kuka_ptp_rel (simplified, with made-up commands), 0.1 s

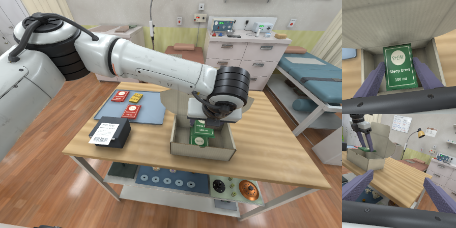R joints -41 23 70 107 -48 83 -82, 274 -465 950, 83 56 -7, 56 -82 13, 128. L joints 106 5 -100 99 -106 83 99, 489 -42 924, 50 2 -87, 5 -100 0, 72. Torso joints 294. Base. Head 11 43. Camera 151 16 1268, 72 14 -68, 19 -98 0

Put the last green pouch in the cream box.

R: PTP_REL {A1 0.01, A2 0.03, A3 -0.03, A4 0.04, A5 -0.03, A6 -0.06, A7 0.05}
L: PTP_REL {A1 -1.52, A2 -0.30, A3 -1.32, A4 -0.11, A5 -1.73, A6 -1.02, A7 0.79}
L: GRIP(68.0)
